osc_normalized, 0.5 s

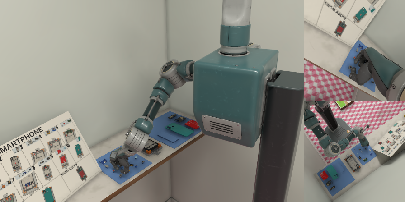R 486 37 882, 0 0 -100, 99 -14 0, 6, tips 17 32 106, 18 62 107, 6 44 74, -10 40 67, -22 39 60. Base. Camera -190 711 1630, 54 -74 -41, -82 -57 -5

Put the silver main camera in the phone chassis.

[-0.001, 0.001, -0.012, -0.015, 0.001, -0.046, 0.87, 0.000, 0.000, 0.000, 0.000, 0.000, 0.000, 0.000, 0.000, 0.000, 0.000, 0.000, 0.000, 0.000, 0.000, 0.000, 0.000, 0.000, 0.000]
